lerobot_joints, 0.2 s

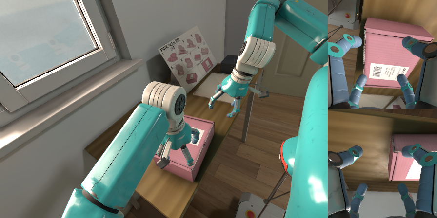R joints 119 58 -84 137 91 -77 55, 367 -119 881, 36 4 -93, 58 77 26, 80, tips 0 -46 123, 46 0 123, 0 47 123, -47 0 123. L joints 89 54 -54 120 98 -94 -33, 402 125 883, 8 -15 -99, 49 87 -10, 80, tips 0 46 123, 48 0 123, 0 -48 123, -46 0 123. Torso joints 261. Base. Camera 205 341 1273, 57 -55 -61, -78 -59 -20
{"right_j1.pos": 118.8, "right_j2.pos": 57.6, "right_j3.pos": -83.8, "right_j4.pos": 137.0, "right_j5.pos": 90.8, "right_j6.pos": -77.1, "right_j7.pos": 54.7, "right_grip.pos": 63, "right_thumb_x.pos": 0.0, "right_thumb_y.pos": -46.0, "right_thumb_z.pos": 123.4, "right_index_x.pos": 45.7, "right_index_y.pos": 0.0, "right_index_z.pos": 123.3, "right_middle_x.pos": 0.0, "right_middle_y.pos": 46.9, "right_middle_z.pos": 123.1, "right_ring_x.pos": -46.9, "right_ring_y.pos": 0.0, "right_ring_z.pos": 123.3, "left_j1.pos": 89.3, "left_j2.pos": 54.3, "left_j3.pos": -53.6, "left_j4.pos": 120.0, "left_j5.pos": 98.2, "left_j6.pos": -94.2, "left_j7.pos": -33.3, "left_grip.pos": 64, "left_thumb_x.pos": 0.0, "left_thumb_y.pos": 46.2, "left_thumb_z.pos": 123.3, "left_index_x.pos": 47.7, "left_index_y.pos": 0.0, "left_index_z.pos": 123.2, "left_middle_x.pos": 0.0, "left_middle_y.pos": -47.6, "left_middle_z.pos": 122.7, "left_ring_x.pos": -45.9, "left_ring_y.pos": 0.0, "left_ring_z.pos": 122.9, "t1.pos": 261.0, "forward.pos": 0.0, "left.pos": 0.0, "turn_left.pos": 0.0}

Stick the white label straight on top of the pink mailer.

{"right_j1.pos": 118.1, "right_j2.pos": 66.8, "right_j3.pos": -82.0, "right_j4.pos": 134.8, "right_j5.pos": 97.4, "right_j6.pos": -78.6, "right_j7.pos": 42.3, "right_grip.pos": 63, "right_thumb_x.pos": 0.0, "right_thumb_y.pos": -45.5, "right_thumb_z.pos": 123.4, "right_index_x.pos": 45.4, "right_index_y.pos": 0.0, "right_index_z.pos": 123.3, "right_middle_x.pos": 0.0, "right_middle_y.pos": 47.1, "right_middle_z.pos": 123.3, "right_ring_x.pos": -46.8, "right_ring_y.pos": 0.0, "right_ring_z.pos": 123.4, "left_j1.pos": 81.7, "left_j2.pos": 68.2, "left_j3.pos": -45.5, "left_j4.pos": 124.4, "left_j5.pos": 106.0, "left_j6.pos": -91.0, "left_j7.pos": -37.4, "left_grip.pos": 63, "left_thumb_x.pos": 0.0, "left_thumb_y.pos": 46.0, "left_thumb_z.pos": 123.1, "left_index_x.pos": 46.5, "left_index_y.pos": 0.0, "left_index_z.pos": 123.5, "left_middle_x.pos": 0.0, "left_middle_y.pos": -46.1, "left_middle_z.pos": 122.8, "left_ring_x.pos": -46.0, "left_ring_y.pos": 0.0, "left_ring_z.pos": 122.8, "t1.pos": 260.9, "forward.pos": 0.0, "left.pos": 0.0, "turn_left.pos": 0.0}
